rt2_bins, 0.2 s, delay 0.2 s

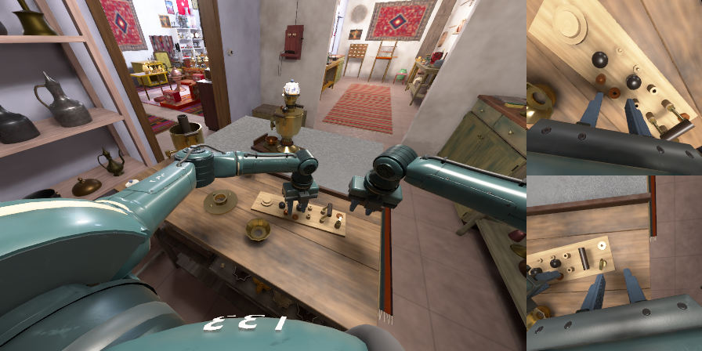R 560 -37 144, 25 4 -97, 15 -99 0, 33. L 539 149 55, 0 0 -100, 63 -77 0, 40. Base. Head 30 38. Camera 104 43 551, 68 39 -62, 49 -87 0

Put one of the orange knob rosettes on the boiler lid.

0 128 128 128 128 128 128 177 128 128 122 129 128 129 163 128 128 128 128 128
